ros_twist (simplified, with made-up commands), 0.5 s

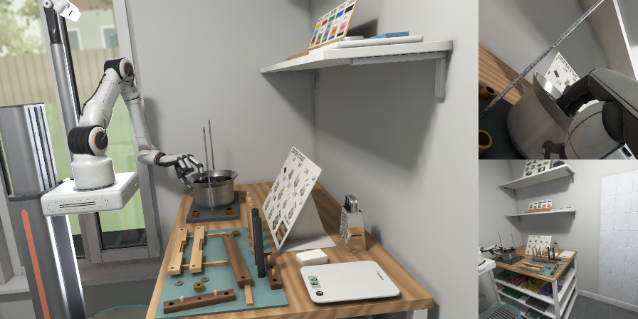R 432 213 115, 48 -40 -78, 76 -27 60, 38, tips 22 37 176, 34 96 178, 9 96 178, -14 58 92, -30 56 84. Base. Camera 591 -1390 554, 3 98 -21, 100 -5 -8

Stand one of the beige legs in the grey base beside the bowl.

twist: {linear: {x: -0.022, y: 0.023, z: 0.060}, angular: {x: 0.00, y: 0.00, z: 0.00}}
gripper: {position: 0.038}
thumb: {thumb_x: 0.000, thumb_y: 0.000, thumb_z: 0.000}
index: {index_x: 0.000, index_y: 0.000, index_z: 0.000}
middle: {middle_x: 0.000, middle_y: 0.000, middle_z: 0.000}
ring: {ring_x: 0.000, ring_y: -0.002, ring_z: 0.002}
little: {little_x: 0.000, little_y: -0.002, little_z: -0.001}
cmd_vel: {linear: {x: 0.000, y: 0.000}, angular: {z: 0.000}}
